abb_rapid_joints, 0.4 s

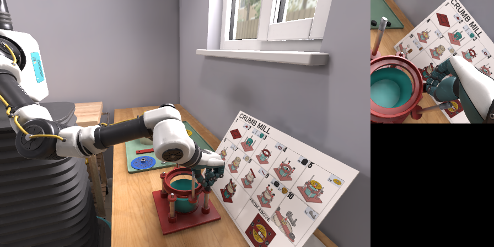R joints 37 41 65 62 -69 -42, 575 -493 125, 15 4 -99, 90 40 15, 0, tips 15 41 123, 21 56 125, 4 55 124, -9 33 67, -20 35 60. Torso joints 370. Base. Camera 366 -925 490, 29 89 -36, 95 -31 1
MoveAbsJ [36.6,41.0,65.2,62.4,-69.3,-42.5], vmax, fine, tool0;
g_MoveTo 0.0;
Set_thumb [15.1,41.0,123.4];
Set_index [21.0,56.1,124.5];
Set_middle [4.1,55.3,124.3];
Set_ring [-9.3,33.0,67.5];
Set_little [-19.6,34.5,60.3];
Set_torso [369.6];
Set_base [0.0,0.0,0.0];

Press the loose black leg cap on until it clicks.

MoveAbsJ [41.1,38.7,63.8,54.9,-76.6,-40.3], vmax, fine, tool0;
g_MoveTo 1.4;
Set_thumb [15.4,39.6,124.8];
Set_index [21.0,52.8,125.6];
Set_middle [4.2,53.6,125.6];
Set_ring [-9.5,32.8,67.3];
Set_little [-19.2,35.2,60.2];
